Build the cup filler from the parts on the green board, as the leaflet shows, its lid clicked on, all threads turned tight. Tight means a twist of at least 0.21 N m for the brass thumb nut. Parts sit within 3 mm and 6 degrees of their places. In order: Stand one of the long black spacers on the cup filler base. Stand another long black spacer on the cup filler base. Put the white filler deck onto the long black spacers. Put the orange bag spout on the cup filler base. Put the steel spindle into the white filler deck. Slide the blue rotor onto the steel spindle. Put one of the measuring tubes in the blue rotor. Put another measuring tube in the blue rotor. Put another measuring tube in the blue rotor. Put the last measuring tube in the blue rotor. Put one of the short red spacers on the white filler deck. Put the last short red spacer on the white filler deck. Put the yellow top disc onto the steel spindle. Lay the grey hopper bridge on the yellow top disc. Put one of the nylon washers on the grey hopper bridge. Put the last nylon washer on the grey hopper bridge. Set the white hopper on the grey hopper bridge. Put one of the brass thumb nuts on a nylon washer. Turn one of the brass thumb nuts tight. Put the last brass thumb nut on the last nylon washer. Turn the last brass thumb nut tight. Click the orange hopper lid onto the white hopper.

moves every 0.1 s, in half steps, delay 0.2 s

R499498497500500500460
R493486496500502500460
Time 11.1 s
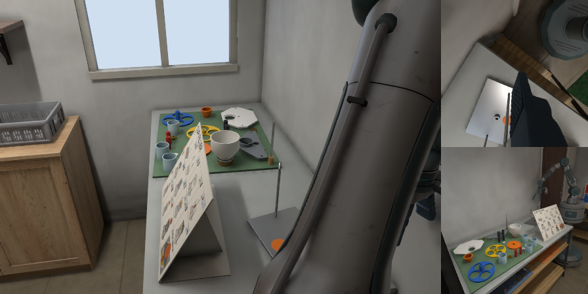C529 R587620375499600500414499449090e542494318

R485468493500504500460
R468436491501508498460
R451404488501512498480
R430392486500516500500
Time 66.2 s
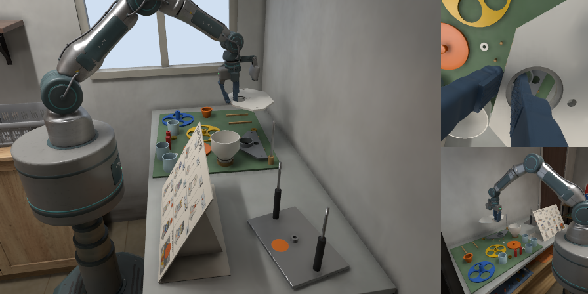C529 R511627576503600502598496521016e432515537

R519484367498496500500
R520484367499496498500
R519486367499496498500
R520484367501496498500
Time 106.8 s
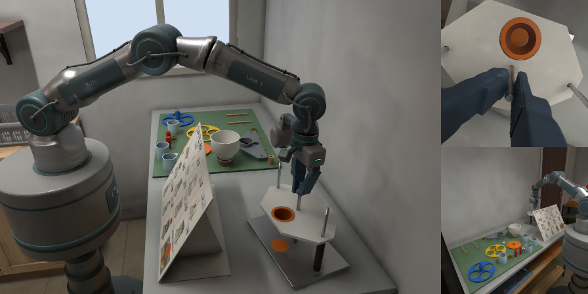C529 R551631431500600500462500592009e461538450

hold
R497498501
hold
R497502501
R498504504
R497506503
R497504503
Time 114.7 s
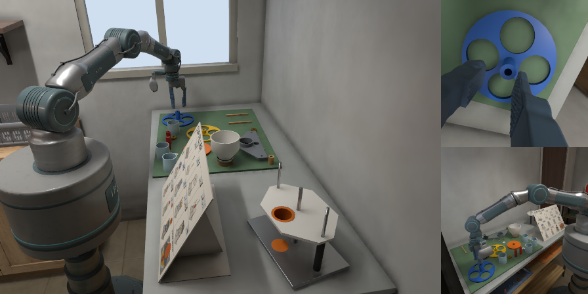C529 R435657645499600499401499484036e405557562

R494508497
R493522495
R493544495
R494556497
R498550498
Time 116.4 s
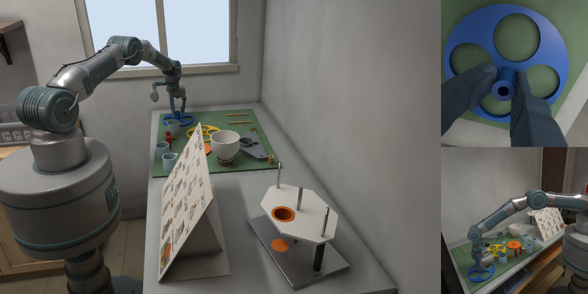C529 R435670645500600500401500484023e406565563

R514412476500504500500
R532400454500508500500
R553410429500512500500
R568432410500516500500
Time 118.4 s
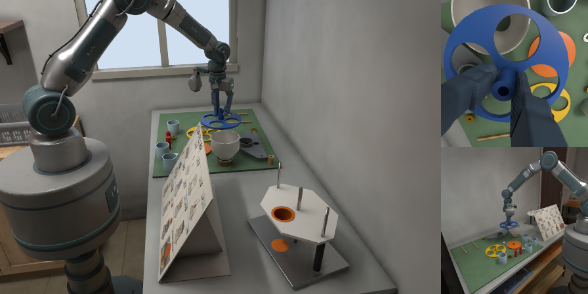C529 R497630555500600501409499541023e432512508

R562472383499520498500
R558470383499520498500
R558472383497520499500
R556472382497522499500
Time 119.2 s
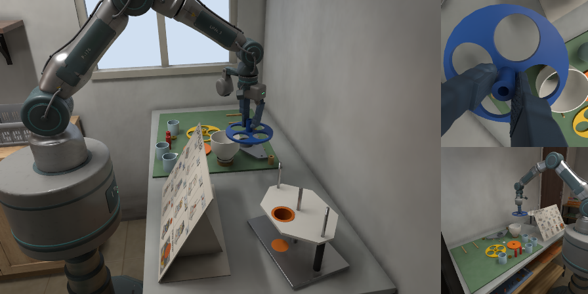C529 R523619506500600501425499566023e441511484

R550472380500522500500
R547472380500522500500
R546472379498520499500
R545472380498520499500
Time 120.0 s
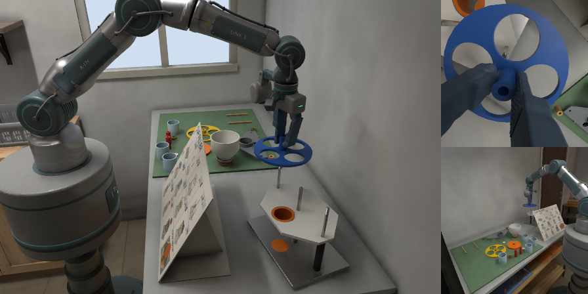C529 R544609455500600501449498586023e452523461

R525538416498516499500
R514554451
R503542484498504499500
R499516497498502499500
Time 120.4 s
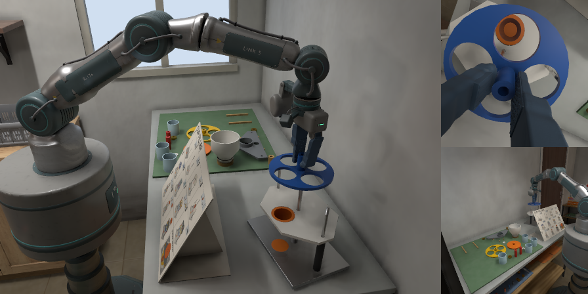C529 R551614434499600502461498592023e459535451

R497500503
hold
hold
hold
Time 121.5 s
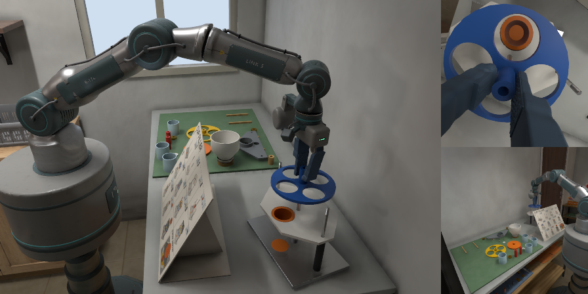C529 R552619433500600501462499592023e459535451

R496498500
R496502500
R494504500
R494504500
R496504498
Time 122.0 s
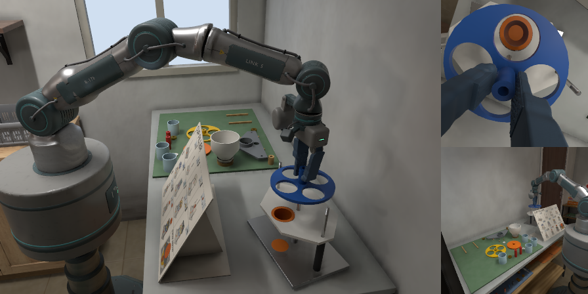C529 R551619433500600501462499592023e459535451

R497506501
R497508501
R497506503
R497504503
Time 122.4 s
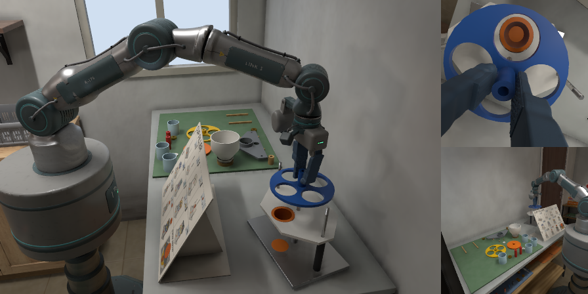C529 R551621432500600501462499592023e460536451

hold
hold
hold
R496512500
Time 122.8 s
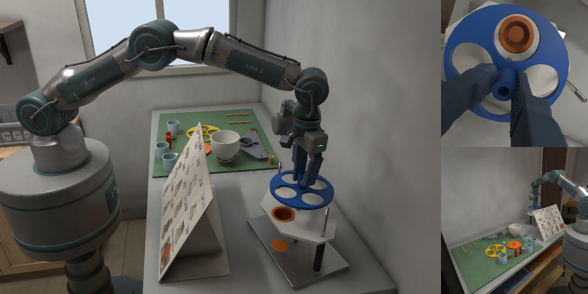C529 R551623433500600501462499592023e460536451

R496532500
R497558503
R497570503
R497562503
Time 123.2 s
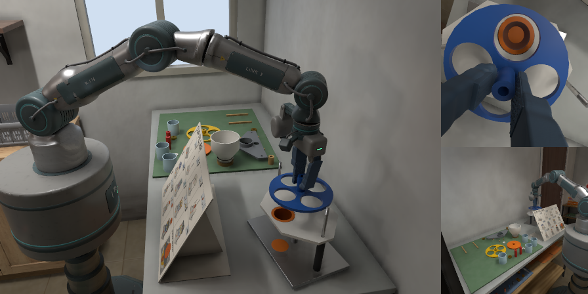C529 R551628432500600501462499592023e461538451

R497540501498500499513
R497516503
hold
hold
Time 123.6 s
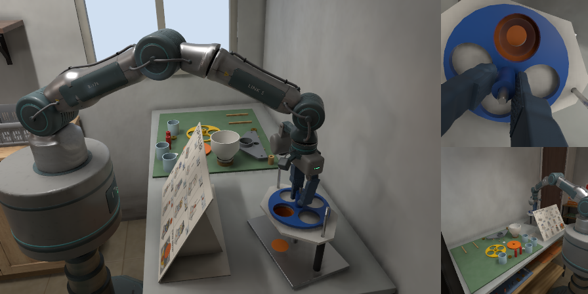C529 R551640433499600500462500592024e463542451

hold
hold
R497496503
R493492506
R493480506
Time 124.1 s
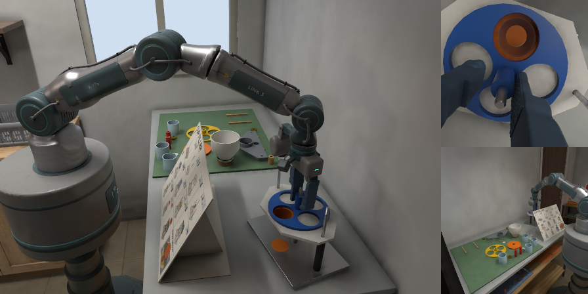C529 R551640433499600500462500592036e463542451

R497462503
R497432501
R495408507501500498484
R485400531500504500500
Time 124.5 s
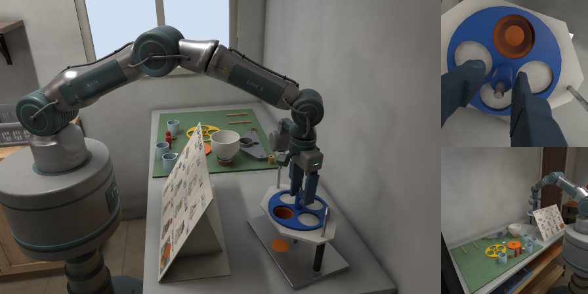C529 R551632433500600500462500592036e461538451

R472412562500508500500
R461448596500512500500
R451484616500514500500
R446514623499514502500
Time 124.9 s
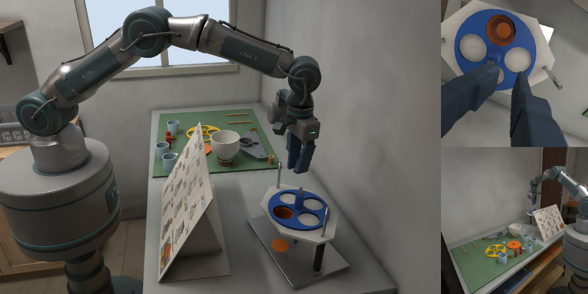C529 R546615445500600500467500594020e454525458

R442524620502514501500
R440526618502516501500
R438526616502516501500
R438526617500514500500
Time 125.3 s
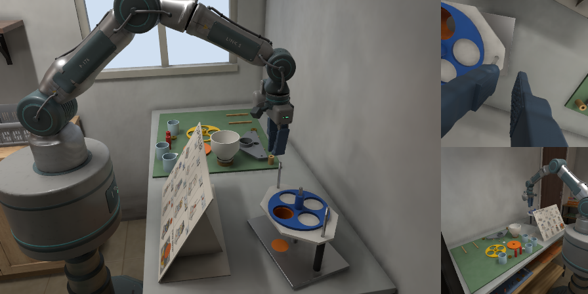C529 R534620470500600500477500597020e447516470

R436528615502514500500
R433526614502514500500
R431526611502514500500
R430526612502514500500
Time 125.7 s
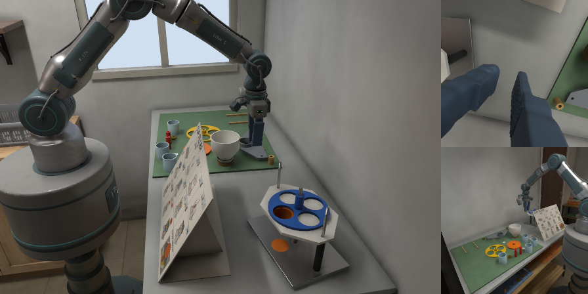C529 R521626494500600500488500599020e441511481

R429526610502514502500
R426526609500514500500
R425526607502514500500
R422526607502514500500
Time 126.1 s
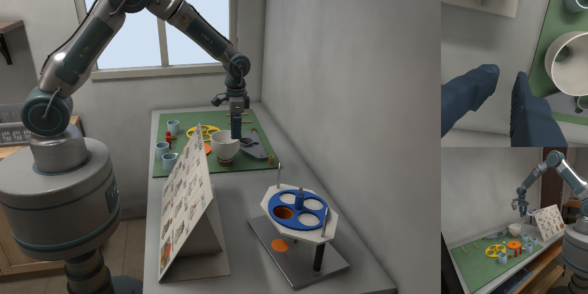C529 R506632518500600499499501600020e435508492

R423526603502514502500
R422526603502514502500
R420524601502514500500
R417524602502514500500
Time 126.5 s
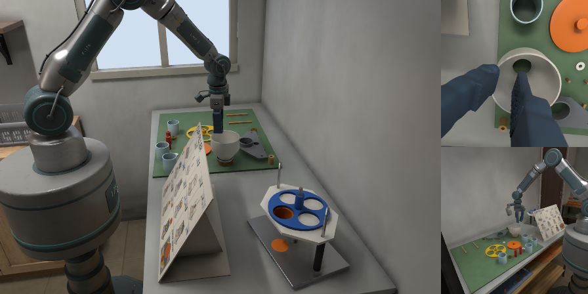C529 R490638540500600499509501600020e430509504

R415524601502514500500
R415524599502514502500
R415524598502512502500
R415524596502512500500
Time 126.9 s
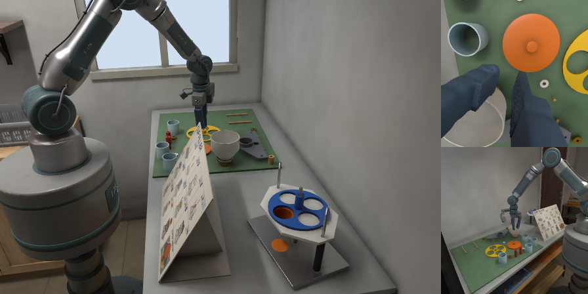C529 R473644562500600499520501598020e423511517

R412524595502514500500
R410524594502514501500
R410522595502512501500
R411522592501512502500
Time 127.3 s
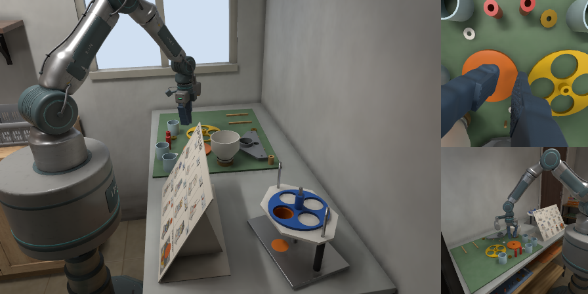C529 R454650582500600499529501596020e416515530

R416520584503512501500
R435516563503508501500
R455508540502506499500
R479502519
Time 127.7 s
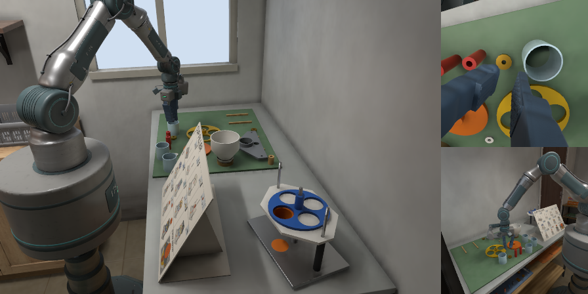C529 R437655600500600499537501593020e408521540

hold
hold
R499496498
hold
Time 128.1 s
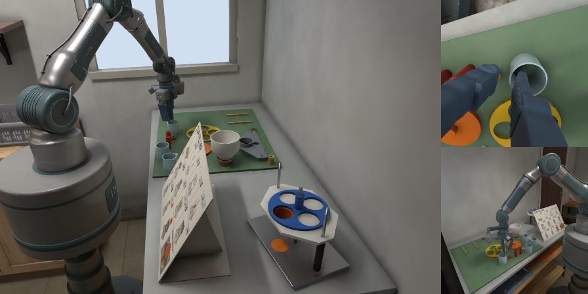C529 R435655602500600499538501592020e406522542

hold
R500496496
hold
R500498496
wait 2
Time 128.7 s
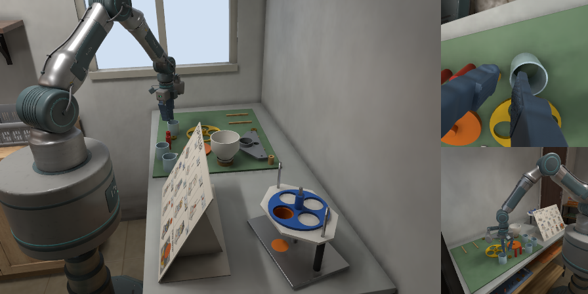C529 R435655602500600499538501592020e406522542

hold
R500508500501500502500
R503522501
R503540503
R500552500
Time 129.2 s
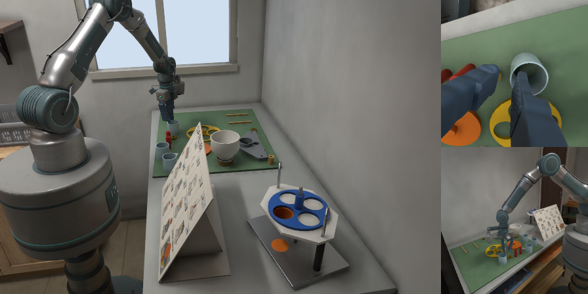C529 R435657602499600499538501592020e407524543

R497546497
R496528495
R498510494
hold
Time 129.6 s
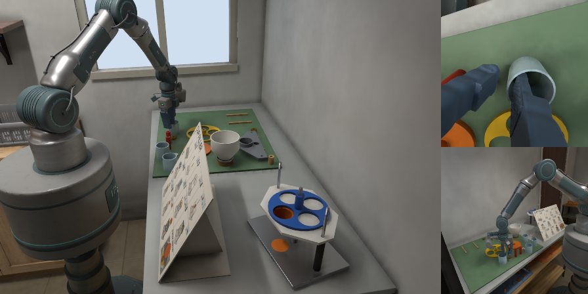C529 R436667603499600499538501592020e409530546

hold
R497496499500500500486
hold
hold
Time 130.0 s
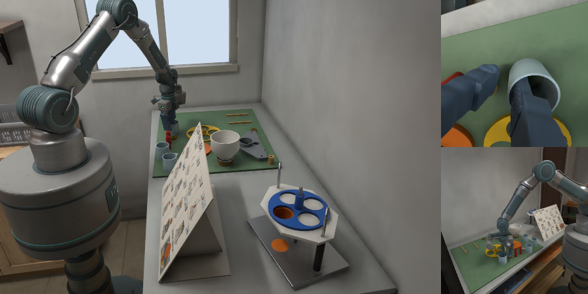C529 R436668602499600499538501592020e409530547

hold
hold
hold
R498498496500500500497
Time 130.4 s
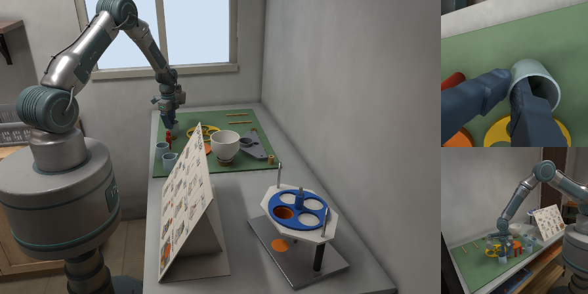C529 R435668602499600499538501592006e409530547

hold
hold
hold
hold
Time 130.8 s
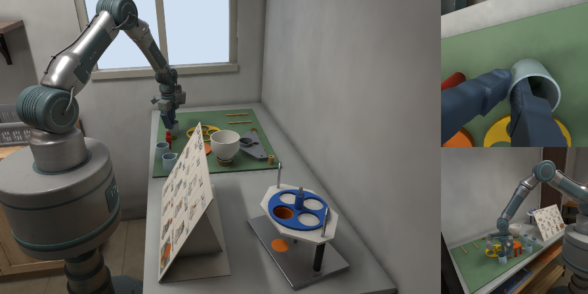C529 R435668602499600500538501592006e409530546

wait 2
R498474496
R503446492
R524418473
R546406449
R571414426
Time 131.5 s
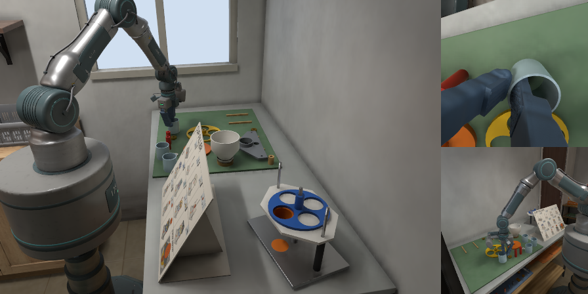C529 R436661601499600499538501592006e409524542

R583432412
R590446403
R590450403
R592452402
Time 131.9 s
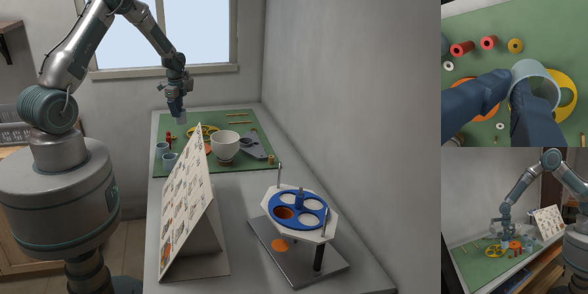C529 R452645586499600500538500592006e414513527

R592452402
R594452401
R592450402
R592450402
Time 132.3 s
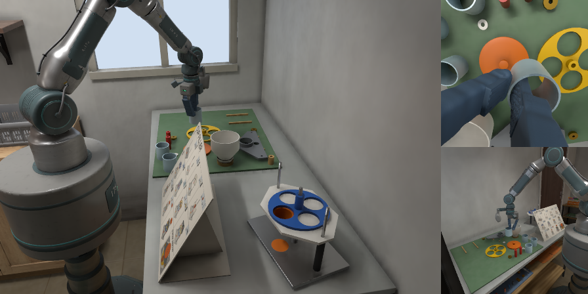C529 R471635566498600500538500592006e421507513

R592450402
R594452401
R594452401
R592452402
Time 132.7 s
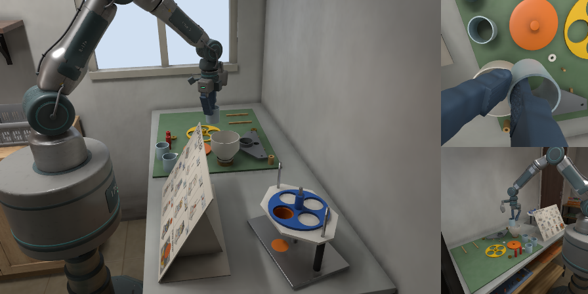C529 R491625545498600500538500592006e426505502

R592452402
R590452403
R586456409
R566464430
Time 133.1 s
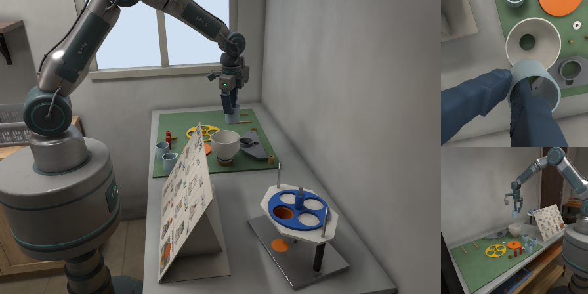C529 R511615525498600500538500593006e434507492

R543476452
R519486477
hold
hold
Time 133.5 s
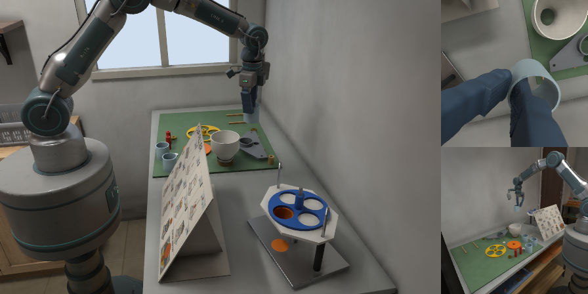C529 R524609512498600500538500592006e438510488

hold
hold
hold
hold
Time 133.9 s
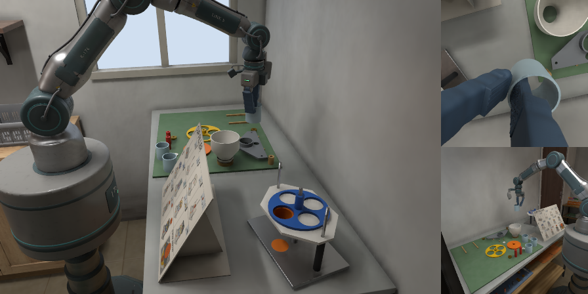C529 R524609512499600500538501592006e438510488

R498498501
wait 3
B500497500
B500487500
B500473500
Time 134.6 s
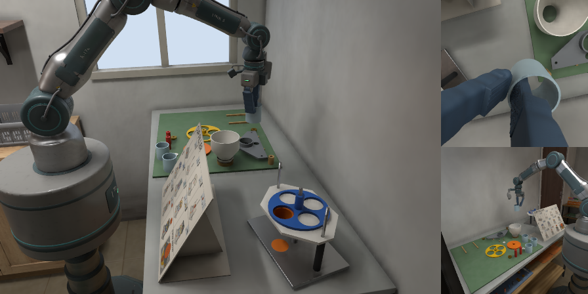C529 R524609512499600500538501592006e438510487

R499496492 B500459500
B499449500
B499442500
B499438500
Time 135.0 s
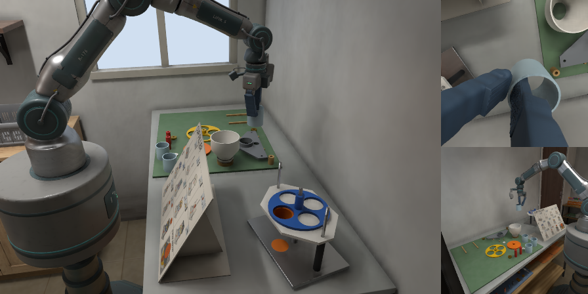C529 R526609500499600500538501592006e441510472

B500438500
B499442500
B499450500
B499460500
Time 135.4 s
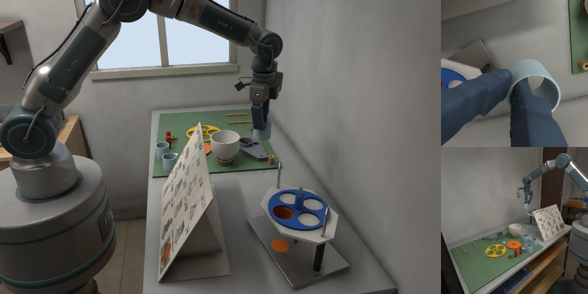C529 R530609474499600500538500592006e445510447

B500474500
B500488500
hold
hold
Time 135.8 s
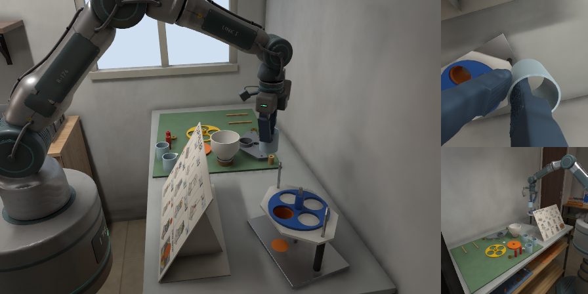C529 R532609459499600500538500592006e446510435

hold
hold
hold
hold
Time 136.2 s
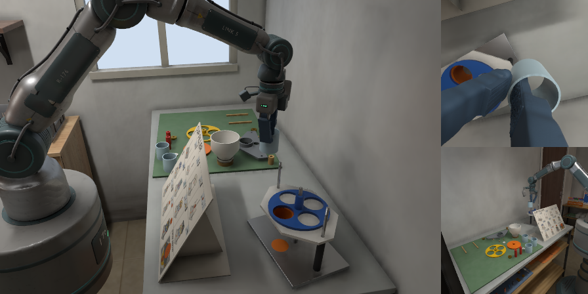C529 R532609460499600500538501593006e446510435

hold
R513498484
R529500465
R557506438
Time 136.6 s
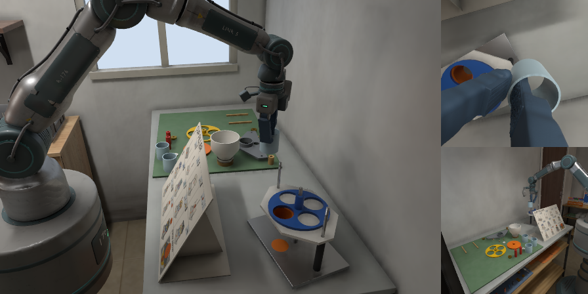C529 R533609459499600500538500593006e447510435

R576508417
R588512404
R586518404
R576542417
